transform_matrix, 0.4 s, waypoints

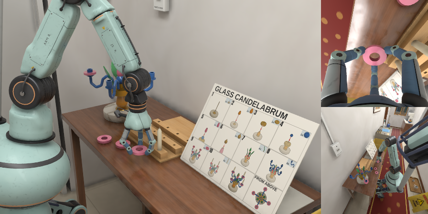R 182 -297 58, 0 0 -100, 95 -30 0, 50, tips 0 -32 146, 28 17 146, -30 17 146. Base. Camera -538 -1146 669, 65 66 -38, 71 -70 -1
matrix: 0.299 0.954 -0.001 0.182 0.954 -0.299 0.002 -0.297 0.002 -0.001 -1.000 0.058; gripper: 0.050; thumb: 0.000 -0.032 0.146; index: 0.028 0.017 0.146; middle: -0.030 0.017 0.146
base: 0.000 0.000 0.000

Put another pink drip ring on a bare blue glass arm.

matrix: 0.162 0.987 0.008 0.220 0.987 -0.163 0.011 -0.184 0.012 0.006 -1.000 0.171; gripper: 0.035; thumb: 0.000 -0.015 0.140; index: 0.006 0.003 0.137; middle: -0.008 0.004 0.137
